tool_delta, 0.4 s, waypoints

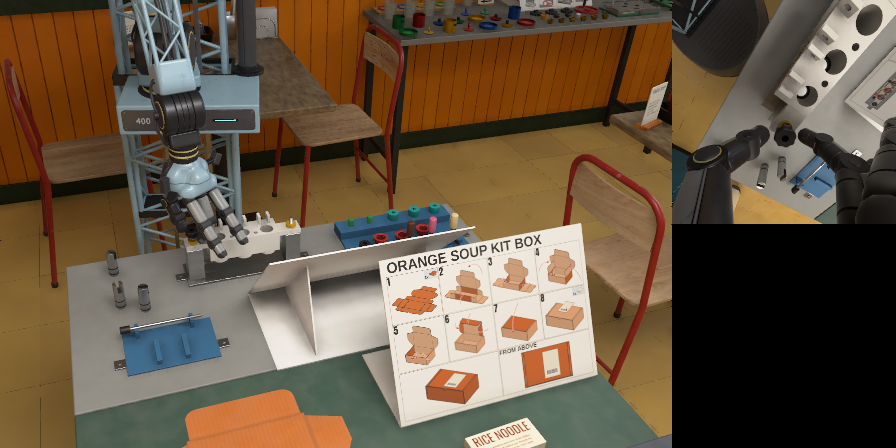R -287 856 1262, 0 100 0, 80 0 -60, 38, tips 0 -32 176, 30 125 157, 0 29 178, -30 122 159. Base. Camera 1786, 2 55 83, 100 -3 0

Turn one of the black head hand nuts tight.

R499500500500500445488t500506500i500500500m500494500r500503497 B500500500
